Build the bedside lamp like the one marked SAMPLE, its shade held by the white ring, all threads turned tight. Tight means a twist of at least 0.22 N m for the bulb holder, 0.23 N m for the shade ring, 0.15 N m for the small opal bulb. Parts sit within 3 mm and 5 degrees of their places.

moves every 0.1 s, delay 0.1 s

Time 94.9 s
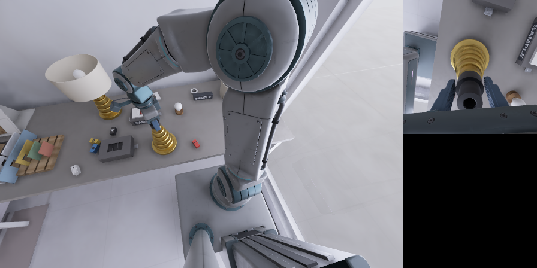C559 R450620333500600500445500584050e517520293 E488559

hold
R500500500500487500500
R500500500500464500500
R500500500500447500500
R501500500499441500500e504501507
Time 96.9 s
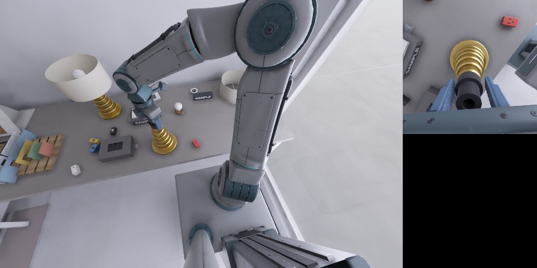C559 R451619333500600500588500453050e529526314 E488559

R500500500500440500500
R500500499500440500500
R500500500500440500500
R500500500500440500500
R500500500500440500500
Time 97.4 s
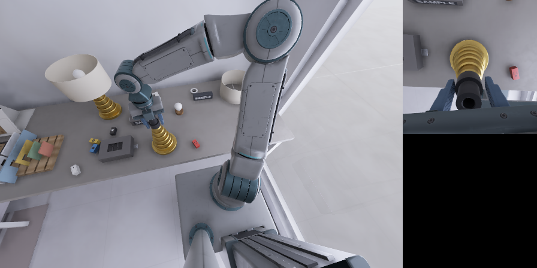C559 R451619332500600501589500545050e535534328 E488559

R500500500500453500500e505526530
R500500500500475500500
R500500499500493500496
R500500500
R500500500500501500496
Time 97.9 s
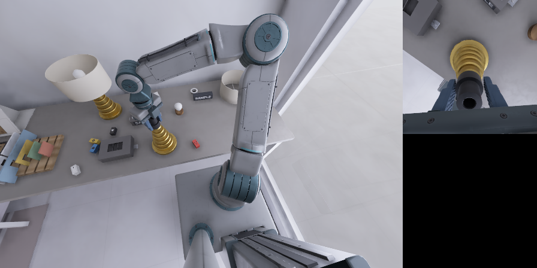C559 R451619332500600501553500585046e537543340 E488559

hold
R500500500500500499496
hold
R501500501500500500500
hold
